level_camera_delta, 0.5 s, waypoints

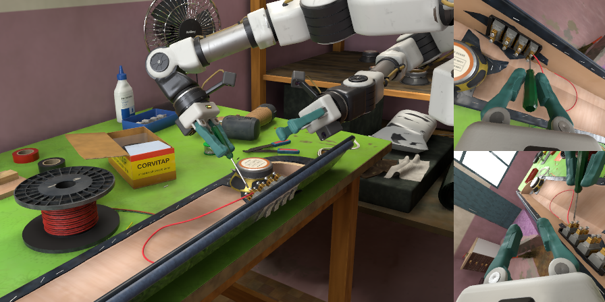R 103 254 785, -76 13 -63, -46 58 67, 22. L -15 296 812, 54 71 -45, -45 -21 -87, 11. Camera 423, -1 35 94, 100 3 0

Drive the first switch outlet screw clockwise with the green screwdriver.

R500500500 L498503501428408559489
